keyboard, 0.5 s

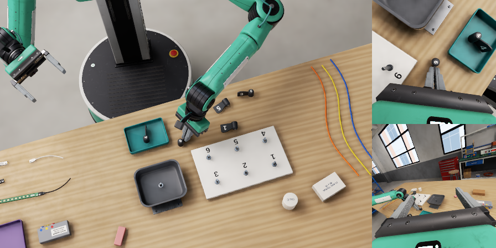R -474 1270 735, 73 7 -68, -68 10 -73, 110. L -77 1577 691, -26 94 -23, -67 0 75, 3. Camera 1599, -4 90 42, 100 5 0

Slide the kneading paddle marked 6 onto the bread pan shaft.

L> r23 s2 q2 x3
